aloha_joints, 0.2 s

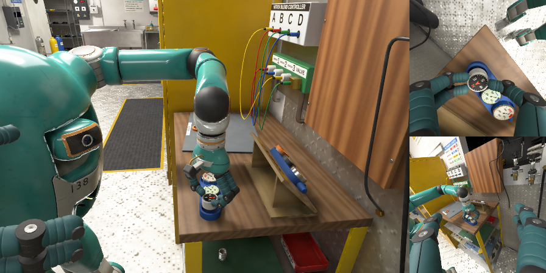R joints 17 47 64 132 -60 85 -90, 311 -317 317, 59 79 -14, 77 -61 -19, 126, tips 0 -75 146, 12 74 147, -12 74 147. L joints 101 39 -77 101 -89 85 -128, 432 11 42, 0 -1 -100, -85 53 -1, 29, tips 0 25 130, 12 -21 131, -12 -22 131. Torso joints 456. Base. Camera 479 -473 445, -11 89 -44, 99 13 1
[1.766, 0.678, -1.342, 1.765, -1.551, 1.489, -2.236, 0.23, 0.000, 0.025, 0.130, 0.012, -0.021, 0.131, -0.012, -0.022, 0.131, 0.303, 0.819, 1.119, 2.311, -1.046, 1.489, -1.575, 1.00, 0.000, -0.075, 0.146, 0.012, 0.074, 0.147, -0.012, 0.074, 0.147, 0.456, 0.000, 0.000, 0.000]

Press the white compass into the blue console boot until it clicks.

[1.762, 0.676, -1.344, 1.758, -1.555, 1.486, -2.241, 0.11, 0.000, 0.005, 0.118, 0.012, -0.006, 0.123, -0.012, -0.007, 0.124, 0.303, 0.819, 1.119, 2.312, -1.046, 1.489, -1.574, 1.00, 0.000, -0.075, 0.146, 0.012, 0.074, 0.147, -0.012, 0.074, 0.147, 0.456, 0.000, 0.000, 0.000]
